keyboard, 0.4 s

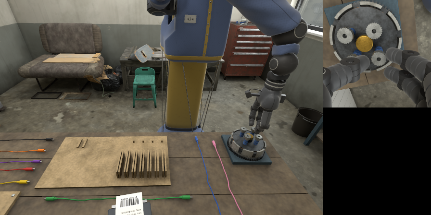R 401 449 527, 1 100 -1, 27 1 96, 22, tips 0 -23 177, 15 22 178, -15 22 178. Base. Camera 579, 1 57 82, 100 -1 0

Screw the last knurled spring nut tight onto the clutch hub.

> d3 w2 q45 j1
